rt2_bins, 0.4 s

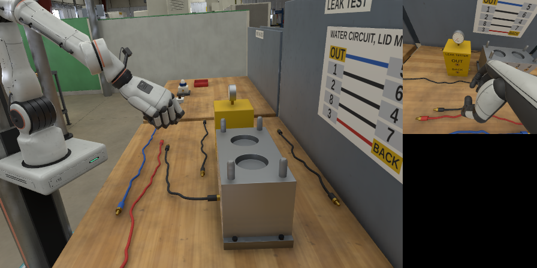R 518 158 157, -15 41 -90, 98 16 -9, 14, tips 24 41 154, 24 92 157, 9 61 105, -14 57 93, -30 55 85. Base. Camera 1045 -530 464, -45 81 -38, 88 47 -6

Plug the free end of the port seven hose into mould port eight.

0 84 173 82 139 113 198 228 128 128 128 128 128 128 128 128 128 128 128 128 128 128 128 128 128 128
